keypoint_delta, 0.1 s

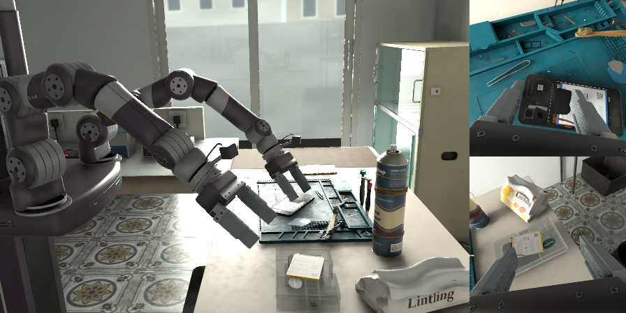R 33 351 732, 72 62 -30, -38 0 -92, 94. L 175 466 1202, 52 77 -37, -58 0 -81, 73. Camera 496, -1 28 96, 100 4 0

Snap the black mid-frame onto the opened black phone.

R500500500500500500500500500 L500498500493501490507501510
